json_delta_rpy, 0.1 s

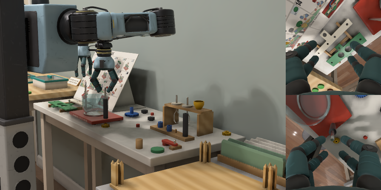R 321 -19 148, 0 1 -100, 62 -79 -1, 29, tips 18 -23 131, 19 22 131, -19 20 130, -19 -20 131. L 459 307 170, 1 -1 -100, -85 -53 0, 65, tips 18 41 131, 19 -41 131, -19 -41 131, -19 41 131. Base. Camera -755 -1329 430, 69 70 -18, 71 -70 0

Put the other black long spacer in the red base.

{"right": {"position": {"x": 1.3, "y": -11.3, "z": 3.0}, "rotation": {"roll": 0.2, "pitch": 0.8, "yaw": -1.8}}, "left": {"grip": 0.59}}
